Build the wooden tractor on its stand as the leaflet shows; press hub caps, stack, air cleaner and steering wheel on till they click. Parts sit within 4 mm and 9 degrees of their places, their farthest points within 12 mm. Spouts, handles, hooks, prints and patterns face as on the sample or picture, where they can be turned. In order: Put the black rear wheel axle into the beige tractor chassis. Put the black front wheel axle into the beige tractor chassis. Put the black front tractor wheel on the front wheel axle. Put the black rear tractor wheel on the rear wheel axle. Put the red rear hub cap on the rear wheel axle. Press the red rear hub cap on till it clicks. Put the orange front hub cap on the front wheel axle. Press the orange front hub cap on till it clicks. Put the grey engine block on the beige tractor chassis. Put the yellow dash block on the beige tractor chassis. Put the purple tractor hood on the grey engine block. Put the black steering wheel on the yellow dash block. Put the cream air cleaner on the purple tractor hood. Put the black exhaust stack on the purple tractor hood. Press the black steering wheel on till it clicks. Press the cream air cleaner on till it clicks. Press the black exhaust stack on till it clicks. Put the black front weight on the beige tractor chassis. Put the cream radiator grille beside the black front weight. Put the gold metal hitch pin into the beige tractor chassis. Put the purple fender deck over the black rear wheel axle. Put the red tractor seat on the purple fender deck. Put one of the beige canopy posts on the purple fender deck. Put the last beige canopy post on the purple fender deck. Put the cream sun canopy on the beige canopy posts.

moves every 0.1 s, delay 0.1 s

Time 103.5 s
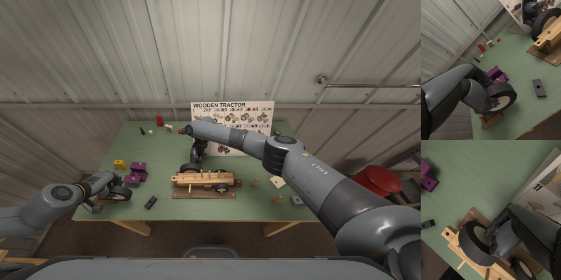C550 R478659341489554417480581556000t523544580i524548624m506544575r487540567e547580305 L411639303499600502494502400020t517471623i525434624m506434624r486435621e378521236 E500550

L548504489501502485500
L549505490501501485500
L549506493501500487500
L550507496500499490500
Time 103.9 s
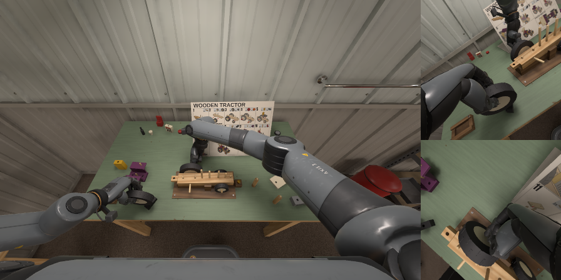C550 R478659341489554417480581556000t523544580i524548624m506544575r487540567e547580305 L433641299520598503493505400020t517471623i525434624m506434624r486435621e375531238 E500550

L550507500499498493500
L551507502499497496500
L551507505498497498500
L550507508498496500500
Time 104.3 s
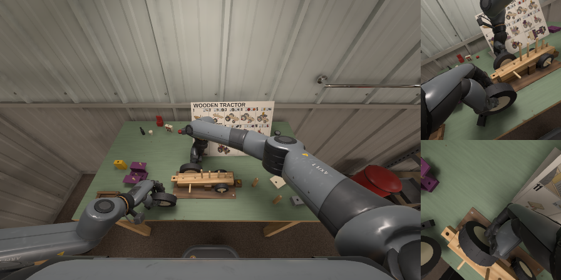C550 R478659341489554417480581556000t523544580i524548624m506544575r487540567e547580305 L452644299529596503496505400020t517471623i525434624m506434624r486435621e372548240 E500550

L545506508498496501500e514557526
Re501497501 L538505506498497502500
L527503504498498501500
L516501502
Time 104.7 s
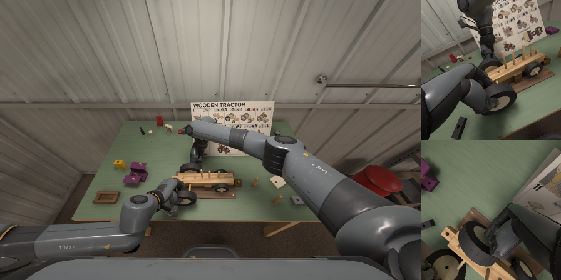C550 R478659341489555417480581556000t523544580i524548624m506544575r487540567e547579305 L471647302528596501501501400020t517471623i525434624m506434624r486435621e377573250 E500550

L507500501500499500500
hold
hold
hold
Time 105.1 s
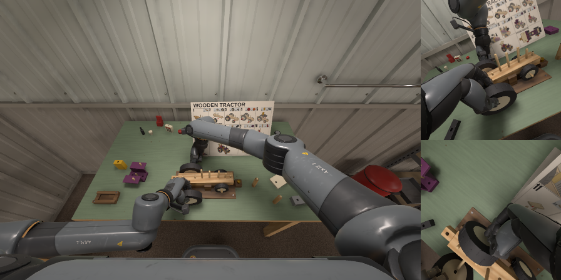C550 R478659341489554417480581556000t523544580i524548624m506544575r487540567e547579306 L476648303527596501503500400020t517471623i525434624m506434624r486435621e380578253 E500550

hold
L500500501
L499500502500501500500
L499500504501502500500
L500500506502502501500
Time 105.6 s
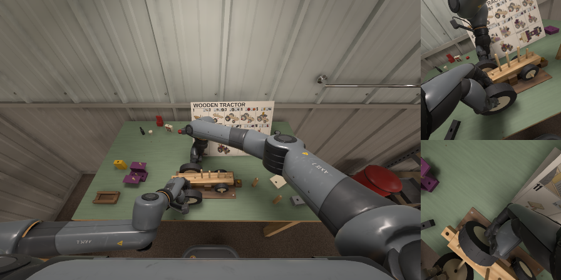C550 R478659341489554417480581556000t523544580i524548624m506544575r487540567e547579306 L476648304528596501502500400020t517471623i525434624m506434624r486435621e380578253 E500550

L500500507502502501500
L500500508
L500500512
L500500515
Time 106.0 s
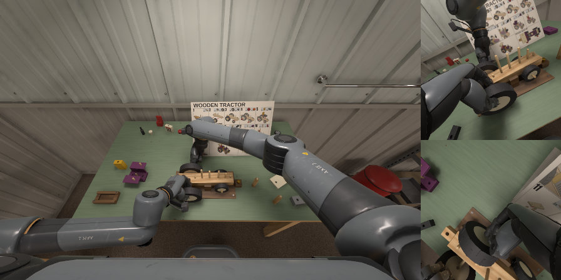C550 R478659341489554417480581556000t523544580i524548624m506544575r487540567e547579306 L475648307527596502499502400020t517471623i525434624m506434624r486435621e380578254 E500550

L500500516t502471488
L500500515
L500500511
L500499507
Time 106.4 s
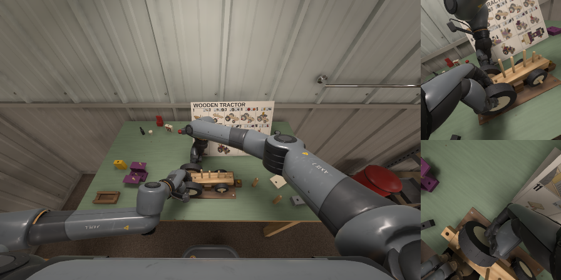C550 R478659341489554417480581556000t523544580i524548624m506544575r487540567e547579306 L475649314527596502500502400020t517470623i525434624m506434624r486435621e381578257 E500550

hold
hold
hold
L500500500
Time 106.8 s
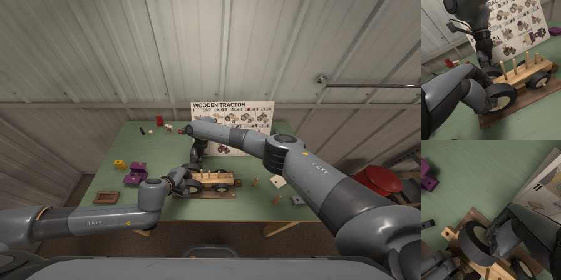C550 R478659341489554417480581556000t523544580i524548624m506544575r487540567e547579306 L475649315527596502500502400020t517470623i525434624m506434624r486435621e381578258 E500550

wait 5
L500499499
hold
hold
hold
R500499501 L500500499t501485496i499509498m500504499r500503499
R500498503 Lt500499500i500501500m500501500r500501500
R501495506 Lt500501500i500499500m500499500r500499500
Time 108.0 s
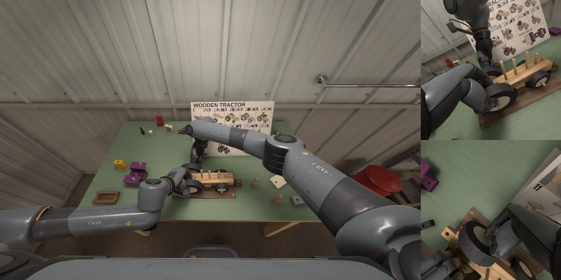C550 R478659341489554417480581556000t523544580i524548624m506544575r487540567e547579306 L475649315527596502500502400020t517471623i525434624m506434624r486435621e381578257 E500550

R504490509501500500500 L500499499t500501500i500498500m500498500r500498500
R512477512504500500500 Lt500501500i500498500m500497500r500497500
R520463513506500499500 Lt500502500i500498500m500497500r500497500
R526455514507500499500e542475509 Lt500505500i500496500m500496500r500495500
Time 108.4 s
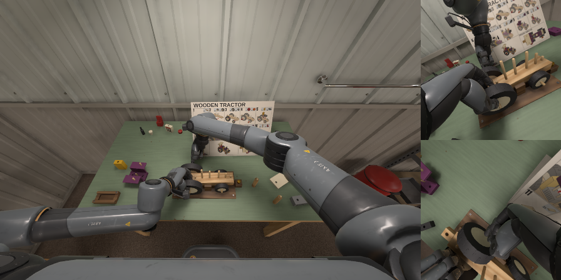C550 R480654345489556418480579558000t523544580i524548624m506544575r487540567e550576307 L475649315527596502500502400025t516473624i526431625m506431624r486432621e382578257 E500550

R527453513507499499500 L501499500m500498500
R528455514507499499500 L500496500i500499500
R529458514508500499500 L500491500
R534466516509500499500 L500483500
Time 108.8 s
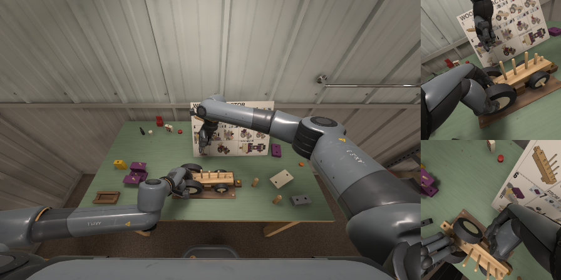C550 R491635351490566425481573566000t523544580i524548624m506544575r487540567e567566310 L475648315527596502500502400033t516478623i526428625m506428624r485428621e381578257 E500550

R538473517510499498500 L500476500e495485504
R543482518512499498500e533483492 L500473500e495482505
R544489518512499498500 L503474500500501500500e496490501
R536495514509499499500 L512480498500504499500e505525483
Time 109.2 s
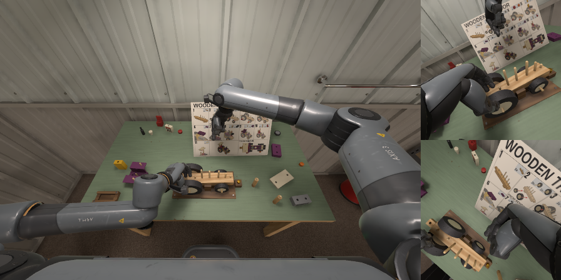C550 R510623360492578438482560578000t523544580i524548624m506544575r487540567e585557307 L475637315527596502500502400033t516478623i526428625m506428624r485427621e379572259 E500550

R524498509506500499500 L509486500e514557456
R517500506505500499500 L492492504500500500500e524568435
R516499506505500499500 L488493505501499501500e537565435
R517499507505500499500 L491493504e551560443
